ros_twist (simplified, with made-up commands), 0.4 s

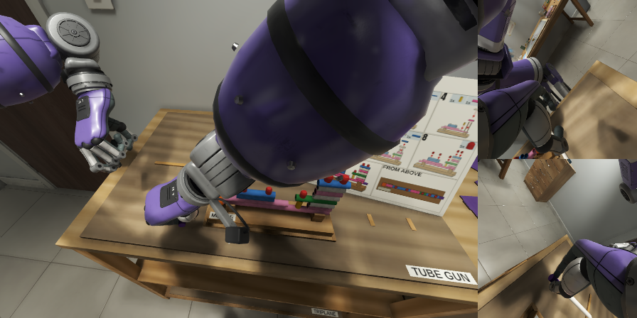R 274 223 75, 23 15 -96, -62 79 -3, 1, tips 15 35 124, 16 59 126, 6 44 66, -10 42 58. L 310 382 142, 21 -31 -93, 93 37 8, 20, tips 16 -23 106, 17 -71 107, 6 -44 74, -10 -41 66. Base. Head 28 46. Camera 175 38 432, 61 33 -72, 47 -88 0

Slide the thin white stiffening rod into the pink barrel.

right_twist: {linear: {x: 0.021, y: -0.063, z: 0.055}, angular: {x: -0.10, y: -0.18, z: 0.73}}
right_gripper: {position: 0.000}
right_thumb: {thumb_x: 0.000, thumb_y: 0.000, thumb_z: 0.000}
right_index: {index_x: 0.000, index_y: 0.000, index_z: 0.000}
right_middle: {middle_x: 0.000, middle_y: 0.000, middle_z: 0.000}
right_ring: {ring_x: 0.000, ring_y: 0.000, ring_z: 0.000}
left_twist: {linear: {x: 0.000, y: 0.000, z: 0.000}, angular: {x: 0.00, y: 0.00, z: 0.00}}
left_gripper: {position: 0.020}
left_thumb: {thumb_x: 0.000, thumb_y: 0.000, thumb_z: 0.000}
left_index: {index_x: 0.000, index_y: 0.000, index_z: 0.000}
left_middle: {middle_x: 0.000, middle_y: 0.000, middle_z: 0.000}
left_ring: {ring_x: 0.000, ring_y: 0.000, ring_z: 0.000}
cmd_vel: {linear: {x: 0.000, y: 0.000}, angular: {z: 0.000}}
head: {pan: 0.00, tilt: 0.00}
